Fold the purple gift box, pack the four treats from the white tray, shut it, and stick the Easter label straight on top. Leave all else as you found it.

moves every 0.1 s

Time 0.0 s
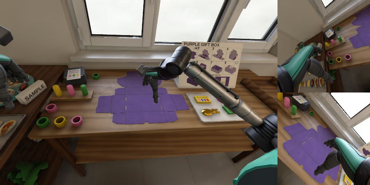C542 R516587346500600499465501594096t515488623i521606624m504606625r487607622l472604602e596571289 L417559311500600500535500406096t515512623i521394624m504394625r488393622l472396602e381550226 E480533

hold
B502498494
B508491480
B515483461
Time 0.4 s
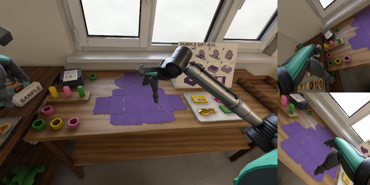C541 R516586347500600500465500594096t515488623i521606624m504606625r487607622l472604602e595571291 L417559311500600501535501406096t515512623i521394624m504394625r487393622l472396602e382550224 E480533

B521475445
B524471437
R502501502 B524471437
B521475445
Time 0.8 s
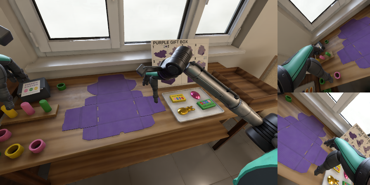C542 R516587346499600499465501594096t515488623i521606624m504606625r487607622l472604602e593571288 L417559311500600500535500406096t515512623i521394624m504394625r488393622l472396602e380550220 E480533

B515482459
B507491479
hold
hold
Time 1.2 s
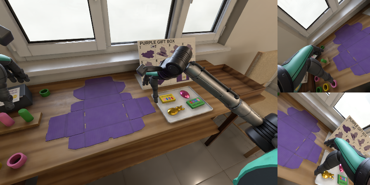C542 R516587346499600499465501594096t515488623i521606624m504606625r487607622l472604602e596571289 L417559311499600500535500406096t515512623i521394624m504394625r488393622l472396602e381550226 E480533

hold
hold
L502500502
hold
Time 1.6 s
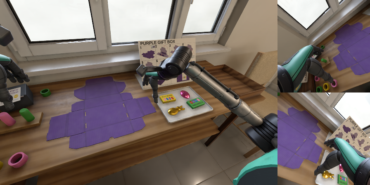C542 R516587346500600499465501594096t515488623i521606624m504606625r487607622l472604602e596571289 L417559311500600500535500406096t515512623i521394624m504394625r487393622l472396602e381550225 E480533

hold
hold
hold
hold
E505502
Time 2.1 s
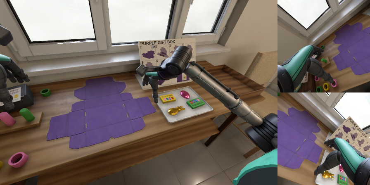C542 R516587346500600499465501594096t515488623i521606624m504606625r487607622l472604602e596571289 L417559311500600500535500406096t515512623i521394624m504394625r488393622l472396602e381550226 E480533

E524510
E550519
E568526
E564525
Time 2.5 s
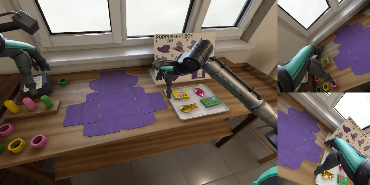C545 R533585343500600499479501598096t515488623i521606624m504606625r487607622l472604602e604569275 L430558323500600500521500402096t515512623i521394624m504394625r487393622l472396602e383549244 E488536

hold
hold
hold
hold
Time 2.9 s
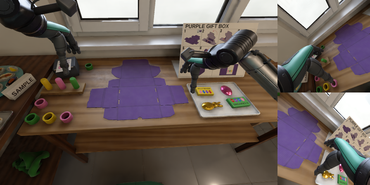C549 R550584338499600499493501600096t515488623i521606624m504606625r487607622l472604602e610568261 L445556332500600500507500400096t515512623i521394624m504394625r487393622l472396602e387547261 E496540

hold
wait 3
Li499500500m500513500r500505501
Li497500500m500539491r500528499l501515506
Li495500500m501557468r501560478l505546502
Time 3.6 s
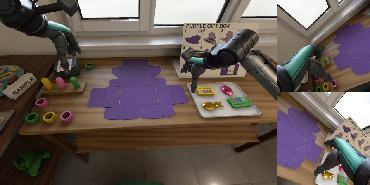C549 R550584338499600499493501600096t515488623i521606624m504606625r487607622l472604602e610568260 L445556332500600500507500400090t515512623i519394624m504420622r487411622l472404606e387547261 E497540

Li495500500m502547453r502560452l507564478
Lm502524459r503536447l506549454
Lr502509465l503521458
Ll500501477
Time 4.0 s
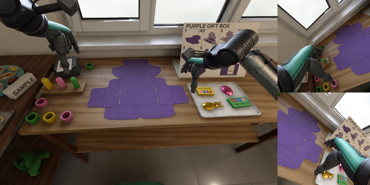C549 R550584338499600499493501600096t515488623i521606624m504606625r487607622l472604602e610568260 L445556332500600500507500400072t515512623i515395624m506456575r490460568l478462565e387547261 E497540

Ll500498494
Lr500500499l500499497
Ri499500500m500495500r500499500 Ll501500498
Ri497500500m500471496r500482501l500495503
Ri495500500m501446477r501452490l503467506 Ll501500499
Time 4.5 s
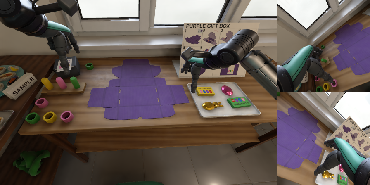C549 R550584338499600499493501600096t515488623i520606624m504598625r487603622l472604603e610568260 L445556332500600500507500400072t515512623i515395624m506456575r490460566l479461560e387547261 E497540

Ri495500500m502446460r502437461l507440489
Rm502467455r502455449l507442460
Rm501489470r502480459l502469454
Rr501497482l501494468
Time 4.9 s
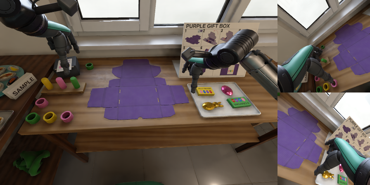C549 R550584338499600499493501600072t515488623i515605624m506544578r490541575l478538572e610568260 L445556332500600500507500400072t515512623i515395624m506456575r490460566l479461560e387547261 E497540

Rr500499496l501500491
Rr500501495l501500496
Rt500501500i500496501 Lt500499500i500505501
R498501505502493499500t500506502i500488502 L502504504502507501500t500494502i500512502
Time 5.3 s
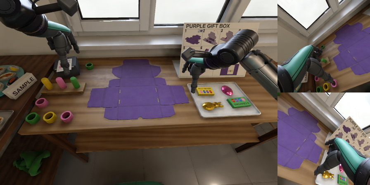C549 R550584338499600499493501600071t515488623i515605624m506544575r490540567l479539560e610568260 L445556332500600500507500400071t515512623i515396624m506456575r490460566l479461560e387547261 E497540

R495503511505485498500t500511502i500483498r500500499 L506509510505516503500t500489501i500517497
R492506520507479497500t500514501i500486495 L508518518506521504500t500486501i500514494
R491508528507477497500t500512499i500489488 L510525525507523504500t500488498i500512487
R490510533508476497500t500509495i501491485 L510530530507524503500t500491494i500507489
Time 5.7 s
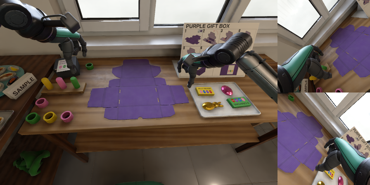C549 R547586346502600507468494595047t515502625i515585619m506544575r490540566l479539560e609569262 L448563339496600508481507402047t515498624i515416618m506456575r490460566l479461560e386550260 E497540

R491511534508476497500t500509489i500496493 L510531531507524503500t500490487
R491511533508477497500t500511484i500497495 L510532529507523504500t501489487i500501499
R492511532508477497500t501514495i501492498m500500498r500500498l500500499 L510532528508523504500t500487498i501509497m500500498r500500498l500500499
R492512531508477497500t499498500i500498496m500500499r500500499l500500499 L510532528508524503500t499502501i500502496m500500499r500499500l500499500
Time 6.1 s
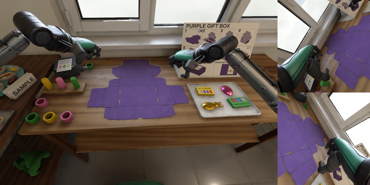C549 R544590359502598518439487578030t516516611i516578610m506544574r490540566l479539560e605570267 L452575352494598518449513415031t516484612i515421612m506456574r490460566l479461560e389556261 E497540

R492513531508476497500t500500496i500501498l501500500 L509532528508524503500t499500496i500500498r500500501l500500501
R492514530508476497500t500498494r500500501l500500501 L509532527507524504500t500504495i500496499m500500501r500500501l500500501
R493516529508477497500 L508534525507523504500t500499493i500499499
R494519526508477497500t500500497 L507535523508523504500
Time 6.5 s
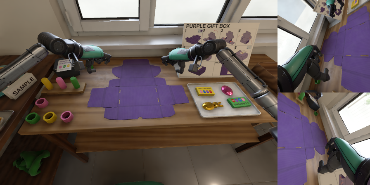C549 R540596372498596529416483552030t516516608i516578607m506544574r490540566l479539560e598570274 L455589363497596529424517438032t516486609i516422608m506456574r490460566l479461560e395560265 E497540

R495522524508477497500t500500499 L506537520508524503500i500500499
R496526520508476497500 L506538517507524504500
R497529517508476496500 L505539515507524504500
R497530511508477496500 L504538510508524504500
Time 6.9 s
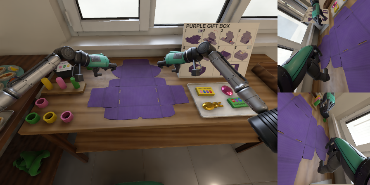C549 R538607381491593537404483520030t516516607i516579607m506544574r490540566l478539560e588570281 L458604371504593538407517468031t516485607i516422607m506456574r490460566l479461560e403566270 E497540

R498527507508477497500 L502534506508523504500
R499523502507480497500 L501528502507520504500
R500518500506484498500 L500521500505516503500
R500511499504490498500 L500514499503510502500
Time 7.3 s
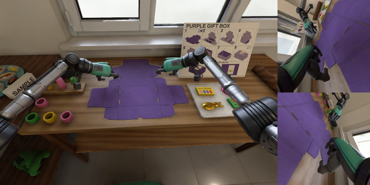C549 R537616383483589542401486491030t516516607i516579607m506544574r490540566l478539560e579569286 L459616373511589544401514497031t516485607i516422607m506456574r490460566l479461560e411569273 E497540

hold
R500500500
hold
hold
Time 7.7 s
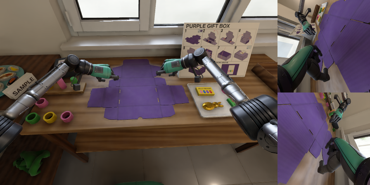C549 R537617383482589543402487487030t516516607i516579607m506544574r490540566l478539560e578568287 L459618373512589544401513500031t516485607i516422607m506456574r490460566l479461560e412569274 E497540

hold
R499506498 L501509497
R498513496 L502518494
R497518495500499500500 L502521495
R498517495 L502515498
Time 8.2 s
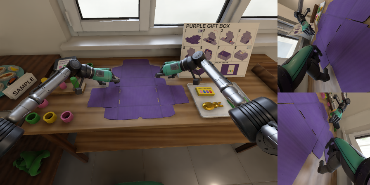C549 R536622382482589543402487487030t516516607i516579607m506544574r490540566l478539560e577570286 L460623371512589544401513500031t516485607i516422607m506456574r490460566l479461560e413572273 E497540

R498516497500499500500 L506508500e503499502
R498513498 L510503500t501500500
R494507500 L512503500
R491507499 L512503501
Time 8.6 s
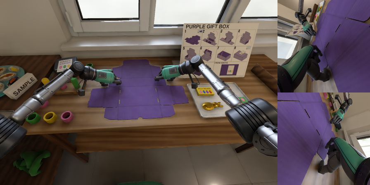C549 R535626381482588543402487486030t514516607i516579607m506544574r490540566l478539560e576571287 L462625372512589545401513500030t514484607i516422607m506456574r490460566l479461560e414572274 E497540

R488506500 L508503501t502500500
R488506500
R489506499t503500500 Lt502500500
hold
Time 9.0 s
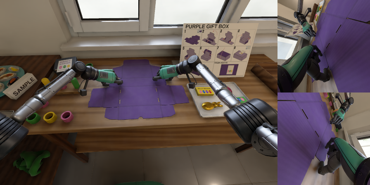C549 R533626381483589543402488487033t514513608i516579607m506544574r490540566l478539560e575571287 L464625372511589545401513500031t515485607i516422607m506456574r490460566l479461560e414572275 E497540

Rt504503499 Lt502499500
hold
Rt504504499
R491506497 L500504498t502498500
R487504492t505505499 L494503493
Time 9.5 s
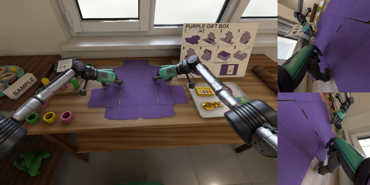C549 R532625381483589543402488487033t514513608i516579607m506544574r490540566l478539560e575572286 L463624372511589545401512500031t515485607i516422607m506456574r490460566l479461560e414572274 E497540

R484503487t505505498 L490503488t502498499
R483503484 L490503486
R483503484t505504498 L491503485
R483503485 L492503486499501499500t502498499
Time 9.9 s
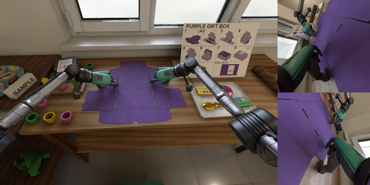C549 R527625375483589543402488486030t517516607i516579607m506544574r490540566l478539560e579576282 L458624366511589545401512500031t516485607i516422607m506456574r490460566l479461560e408573269 E497540

R485503488 L495503489
R489505493 L499504493
Rt502503499 L502505497
Lt502498499
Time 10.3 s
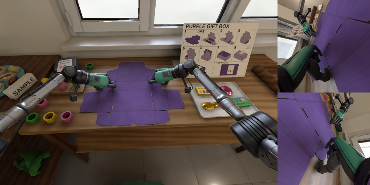C549 R526625374483588543402488486030t517516607i516579607m506544574r490540566l478539560e580577280 L456624364511589545401512500031t516485607i516422607m506456574r490460566l479461560e405573267 E497540

hold
hold
R494499499499503494500t502502499 L504499500499498507500
R494494500500507487500e509493502 L505494501499495513500
R492487501501509485500t501502499 L507487502499493515500
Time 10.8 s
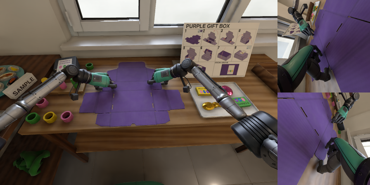C549 R526625373493590543401497491030t519516607i516579607m506544574r490540566l478539560e582576280 L456624364501590544400503497031t518485607i516422607m506456574r490460566l479461560e404571267 E497540

R491482501501507488500 L509482501500494512500
R487478498500501498500t498502499 L514477500500499502500
R483476497499496508500 L518476499500504492500t498498500
R478477496499493516500t498503499i500498500 L522477499501507485500t498496499i501503499m500500499r500500499l500500499
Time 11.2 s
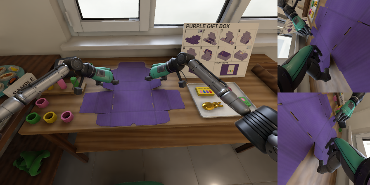C549 R522617373499590544400502494031t517515607i516579607m506544574r490540566l478539560e583573282 L459615365495590544400498494032t518486608i516422607m506456574r490460566l479461560e404568269 E497540

R475482496499491518500t499501500i501497500 L526482499501509482500t498494499i501504499m500500497r500500497l500500497
R473490497498491519500t500503499r500500499l500500499 L529489500500509481500
R472498498498491519500t501505499i500496499m500500498r500500498l501500498 L529498501500509481500t500495499i500503500m500500497
R475509498498491518500t501506499i500495499m500500497r500500497l501500497 L525509501500509481500t501495499i500504500r500499498l501499499
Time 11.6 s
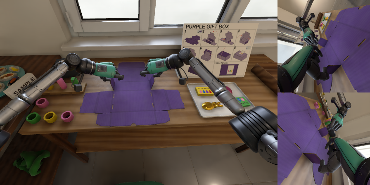C549 R512609372472587541404477482025t514519606i517575607m506544573r490540565l478539559e578575283 L470608365522587544403522506023t514480606i517426607m506456571r490460563l478461557e407571270 E497540

R479518499498491518500t502505500i500495499r500500497 L521518501500509482500t502496500i500505500m500500498l501499499
R482524499498491518500t503502500i501495499m500500497l500501498 L518523501500509483500t503498500i501505499l501499498
R482519500499492517500t502501500i500498500r500501498 L518518502501508483500t501499500i500502500l500500499
R486516498500494513500 L514517499501506487500t501498500i500502500
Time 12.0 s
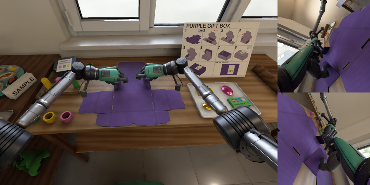C549 R503616370448578534415455472016t516525605i517569606m506544570r490540563l479540556e567576284 L479615364547578540412544517016t517475605i517431606m506456570r490459562l479460556e418576271 E497540

R490515498500496509500t500502500i500498500 L510516499501504491500t500498500i500502500
R494511499t501504500i501496500 L505512499t501496500i501504500
R498505500t501498501i500501501m500500505r500499503l500499503 L502505500t501496500r500500499
R504494500500502495500 L497494500499498505500t501498500i500501500m500500501r500500501l500500501
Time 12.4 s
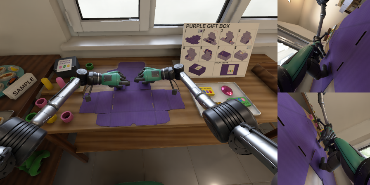C549 R500620370440573532420448469014t517527605i518567607m506544570r490541562l479540557e561574287 L482619364555574539417551521012t516473605i518434606m506456570r490459562l479460556e424578274 E497540

R509486501500505489500t500494502i499504501r500499503 L492485500499495511500t500503501i499497501m500500503r500500502l500500502e475495493
R514481501501507485500t500493501i499504500r500500502 L486481500499492515500t500508501i499492501m500500504r500501503e467491491
R518483500501508483500 L482483499500492516500t500505501i499496501m500500504r500501503l500500502e468488492
R523491501501509483500t499495500i499505500 L476491499500491517500t499507501i499493501r500500502
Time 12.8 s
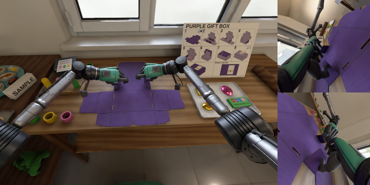C549 R506614371458583537409465476024t517519607i517573607m506544574r490540566l478539559e572577283 L476613364537583542407535512020t517477606i517429607m506456573r490460565l478460558e413575271 E497540

R527497500500509484500t499499500 L473496497499491516500t500503500i500497500
R525495488497509489500t499497500i499505500e532498488 L476493486495492511500t498507501i499493500r500500501
R520489472493509495500 L481487472492492504500t499505501l501501501
R517488458491508498500 L484488459490491501500
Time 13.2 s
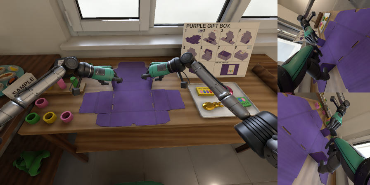C549 R516612366477590538403480489029t516516607i516578607m506544574r490540566l478539559e585576278 L466611358518590541402520500029t515483607i516423608m506456574r490460566l478460559e402570265 E497540

R518490452490508499500 L484492453490491500500
R519497450490508499500 L485500450489492500500
R519503451489509499500 L487506449489492499500e469487465
R519510451489508500500 L488511449489492499500
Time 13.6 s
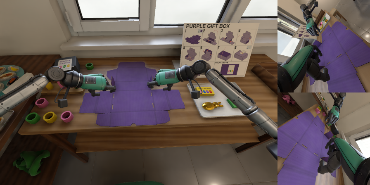C549 R524610346483594528402481504030t516515607i516578607m506544574r490540566l478539559e600577265 L460610339514595530403519485031t515485608i516422608m506456574r490460566l479461560e388566251 E497540

R519513453490508500500 L488512450490491500500
R517517458490508499500 L489516457490491500500
R514520467490508499500 L492519465490492500500
R509525479491507499500 L495524478492494500500
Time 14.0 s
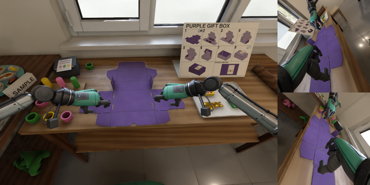C549 R531617329486598517403483518030t516515607i516578607m506544574r490540566l478539559e611574252 L455616321511598518406516470031t515485608i516422608m506456574r490460566l479461560e380560239 E497540

R505526489494505499500 L497525488494496500500
R501522496 L499522496
R499516499 L501516499499499500500
R495509500 L506508500
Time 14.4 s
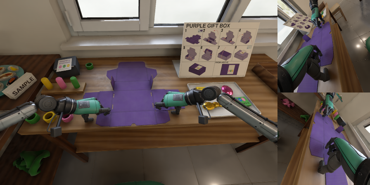C549 R532625326488598512404485523030t516516607i516578607m506544574r490540566l478539559e611576249 L455625317510599514407515466031t515485607i516422608m506456574r490460566l479461560e381562238 E497540

R491504499 L509504500t501500500
R488504499 L512504501
R488504500 L511503501
R491504500 L508503500
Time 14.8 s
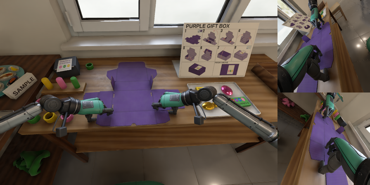C549 R529626326489599513404486523031t515515607i516578607m506544574r490540566l478539559e609577251 L458625318509599514407514465031t515485607i516422608m506456574r490460566l479461560e382564240 E497540

Rt502501500 L506504500
Lt503498499
hold
Rt503503499 L504504500t504497499
R495502499498500498500 L505502500498500502500
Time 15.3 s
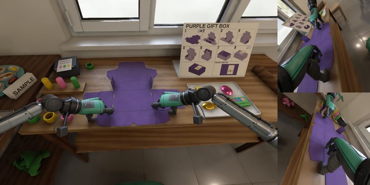C549 R529625326489599513404487523033t515513608i516578607m506544574r490540566l478539559e609577252 L458625318509599514407513466032t514486608i516422608m506456574r490460566l479461560e382564240 E497540

R495497500496501490500t503504499 L505498500495499510500t504496499
R493491500495502485500 L507492501494498514500
R492485500496502485500t503505498 L508486501495498515500t503496498
R488481498 L511481501t502495497
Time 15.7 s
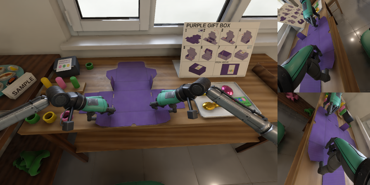C549 R529623325507599507403505524033t515513609i516578607m506544574r490540566l478539559e606576257 L459622317492599506407495464033t517487608i516422608m506456574r490460566l479461560e384564245 E497540

R484477498501500504500 L515477500501500496500
R480476497504499514500t501504499i500498500 L520475500505501486500t499496499i500502500
R476479496505498519500t501508499i501494499m500500498r500500498l501500499 L524479499507501482500t499492499i501506499m500500498r500499498l500500499
R473486496504498520500t501506499i501496499m500500497r500500497l501500498 L528486500507501480500t499494500i500504499m500500497r500500497l500500498e497501491
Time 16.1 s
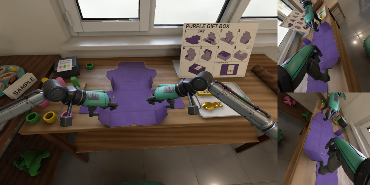C549 R523613326495599511403492523031t514514608i516576607m506544574r490540566l479539559e606576258 L464612318503599512407507465032t515486608i516424607m506456574r490460566l479461559e383563245 E497540

R471494497504498521500t502506499i500496499 L529494501506502480500m500500497
R473505498504498521500t503506499i500497500m500500498r500501498 L528504501506502480500t501493499i500503500m500500497r500500498l500499498
R477514498504498520500t503505499i501496499m500500498l500501499 L524514501507502480500t502494499i501504500
R481520499505499519500t502502500i501495499r500501498l500501499e492518482 L519521501507501481500t501498500i501505499m500500498r500499498l500499498
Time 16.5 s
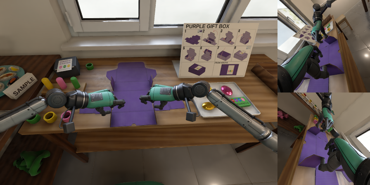C549 R511612324468594516408466519020t516522606i517571606m506544571r490541563l479539557e604581252 L476611318529594519411534469020t516477606i517428607m506456570r490460563l479460557e384566242 E497540

R482516499505499519500t501501500i500498500 L518517501507501481500t501499500i500503500
R486517497505499516500t500501500i500499501r500500499 L514517499506500485500t500499500
R489517498504499512500t500502500i500498500 L511517499505500489500t500498500i500503500
R492515499502500507500t501504500i501496500 L508514500504500493500t501496499i501504499
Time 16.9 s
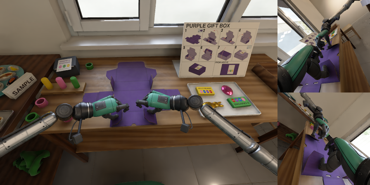C549 R505618323448583520418445515016t516525605i517569606m506544570r490541562l479540556e599588246 L483617318548584527420554474016t516475605i517431607m506456569r491459562l479460556e389576237 E497540

R495509500t501504499i501495499m500500499l500500499 L505509500t501496499i501505499
R500500500499500498500t501503500i500497500 L500500501499500502500i500502500
R504492501498500492500t501500500i499501500m500500502r500500502l500499501 L495492500496500508500t501500501i500499501m500500502r499500502l500500501
R510484503496501487500t501494502i499507501m500500504r500499503l500500502 L490484502495500513500t501507502i499492501m500500504r500501503l500500502
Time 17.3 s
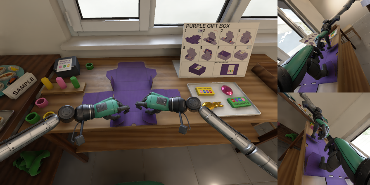C549 R504618323450584520417447516011t517528605i518565606m506544569r490541562l479540556e600588246 L483618318546585526419552473011t517471605i518435606m506456570r490459562l479460556e389576237 E497540

R516480503496502483500t500492502i499509501m500500505l500500503 L484481501494499516500t500508502i499492502m500500505
R522486502495502482500t500494501i499506501r499500502l500500502 L478486500493498518500i499494501r500500502l500500502e486469513
R527494503495502481500t499494500i499506501r500500502 L473494500493498518500t499506500i499494500r500500502
R532495505496501484500r500500502 L468495505495499515500
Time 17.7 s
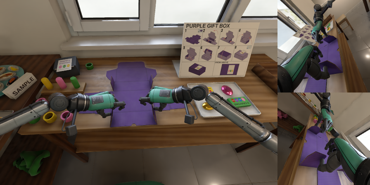C549 R513614324473595515407470520023t517520607i517573607m506544574r490540565l478540559e606579253 L474613318524595519410529468023t517480607i517427608m506456574r490460565l478460558e383564243 E497540

R535488509498499490500t499495500i499505500r500500501l500499501 L465489512497501509500t499505501i499495500l500501501
R540484514499497496500t500497501 L460485520498502505500
R545489520499497498500 L455488525499503503500l501501501
R548498526499497498500 L451498527499503502500
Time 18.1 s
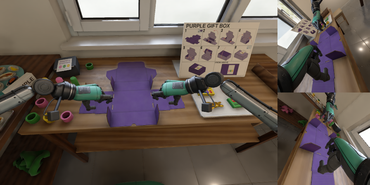C549 R530609330482598513404480519030t516516607i516578607m506544574r490540566l478539559e611573254 L457609325516598515407520469030t516484607i516422608m506456574r490460566l478461559e381559243 E497540

R547507530499497497500 L450507528499504502500
R544516531500497497500 L451517527499503503500
R541523530500497497500 L453524526499503503500
R533528523500497497500 L463528520499503503500
